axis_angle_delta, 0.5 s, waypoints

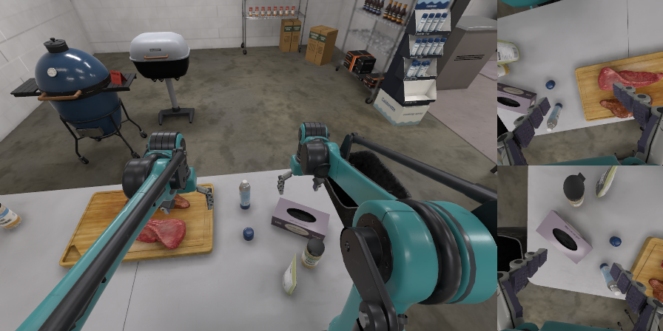R 518 -249 295, 0 0 -100, 0 100 0, 116. L 452 126 346, 0 0 -100, 0 100 0, 116. Camera 54 -10 923, 70 -9 -71, -12 -99 0

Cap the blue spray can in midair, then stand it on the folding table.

right position: -0.1 1.2 -0.6; gripper: 10.0
left position: 1.7 -1.0 -0.8; rotation: -0.42 -0.61 -0.68 4.7; gripper: 10.0
